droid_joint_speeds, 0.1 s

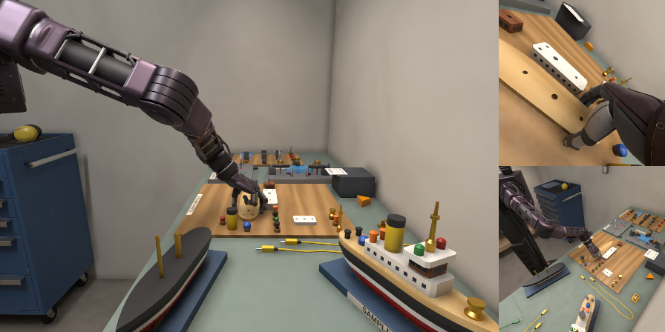R joints 55 52 -92 80 29 -64 110, 508 -369 22, 1 -1 -100, 57 -82 2, 62, tips 13 2 104, 20 77 106, 5 76 106, -9 34 56, -18 33 50. Torso joints 805. Base. Camera -110 -840 357, 77 58 -26, 60 -80 -1

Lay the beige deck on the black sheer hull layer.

[0.00, 0.00, 0.00, 0.00, 0.00, 0.00, 0.00, 0.48, 0.000, 0.000, 0.000, 0.000, -0.018, 0.000, 0.000, 0.009, -0.009, 0.000, 0.000, 0.000, 0.000, 0.000, 0.000, 0.000, 0.000, 0.000, 0.00]
